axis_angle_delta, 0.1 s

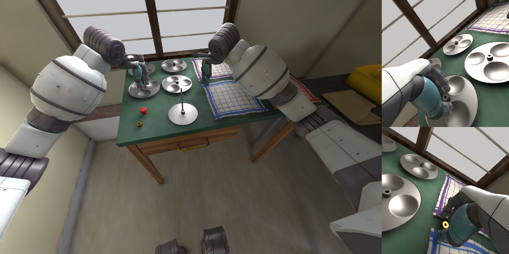R 824 -246 821, 0 0 -100, 99 -17 0, 28, tips 22 33 153, 34 82 154, 9 82 154. L 842 85 834, 0 -1 -100, -97 26 0, 27, tips 22 -34 153, 33 -81 154, 9 -82 155. Base. Head -14 54. Camera 247 -17 1228, 57 -14 -81, -24 -97 0

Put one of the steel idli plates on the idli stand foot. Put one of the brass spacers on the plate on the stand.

right position: 0.0 0.0 0.0; gripper: 2.3; thumb: 0.0 0.4 0.0; index: 0.0 -0.3 0.0; middle: 0.0 -0.3 0.0
left position: 0.0 0.0 0.0; rotation: 0.25 -0.94 -0.24 0.1; gripper: 2.3; thumb: 0.0 -0.3 0.0; index: 0.1 0.2 0.1; middle: 0.0 0.4 0.0
base: 0.0 0.0 0.0
